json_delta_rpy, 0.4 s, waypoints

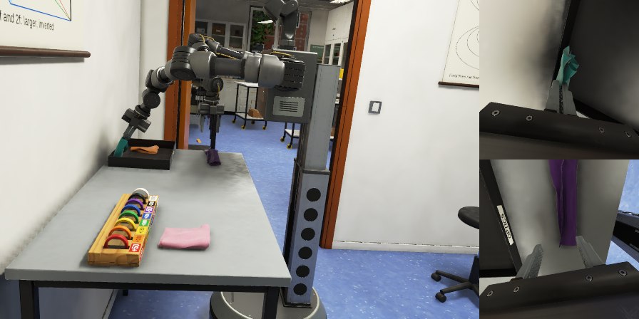R 343 -120 152, 0 1 -100, -98 -22 0, 61. L 697 6 105, 50 3 -87, -87 -4 -50, 3. Base. Camera 304 1627 464, -6 -97 -25, -100 4 9

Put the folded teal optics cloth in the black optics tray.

{"right": {"position": {"x": 0.0, "y": 0.2, "z": 0.1}}, "left": {"position": {"x": -8.6, "y": -0.5, "z": -6.1}, "grip": 0.00}}
